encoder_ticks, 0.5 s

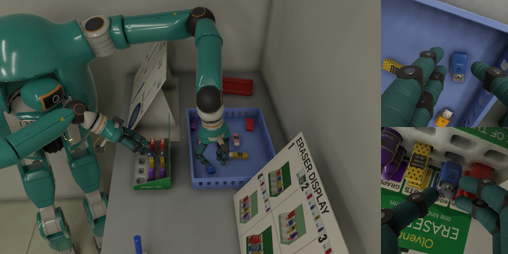R joints 79 10 -80 109 25 -60 -53, 308 263 76, 34 72 -61, -93 17 -32, 19, tips 0 -15 145, 12 24 147, -12 19 145. L joints 86 87 -89 98 -90 76 -68, 450 454 79, 3 18 -98, -14 -97 -18, 28, tips 0 38 144, 12 -9 155, -12 -5 155. Torso joints 485. Base. Camera 1104 35 862, -68 34 -65, 43 90 2
2941,2161,1142,3293,2335,1364,1443,19,0,-15,145,12,24,147,-12,19,145,3022,3032,1039,3159,1023,2916,1272,28,0,38,144,12,-9,155,-12,-5,155,485,0,0,2048

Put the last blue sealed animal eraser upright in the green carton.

2946,2159,1137,3289,2340,1363,1438,5,0,-9,142,12,23,147,-12,11,143,3016,3043,1041,3169,1029,2907,1260,28,0,38,144,12,-10,156,-12,-11,156,485,0,0,2048
